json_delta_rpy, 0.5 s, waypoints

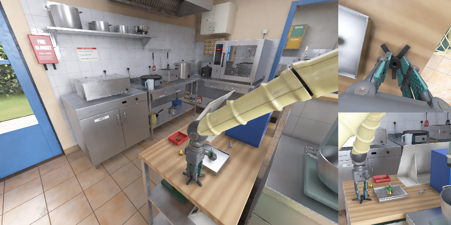R 603 -9 29, 0 -1 -100, -88 47 -1, 27. Base. Camera 141 18 550, 89 18 -42, 19 -98 0

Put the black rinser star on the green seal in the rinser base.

{"arm": {"position": {"x": 4.0, "y": -1.5, "z": 57.0}, "rotation": {"roll": 0.0, "pitch": -0.1, "yaw": 0.0}, "grip": 0.19}, "base": {"forward": 0.2, "left": 0.0, "turn_left": 0.0}}
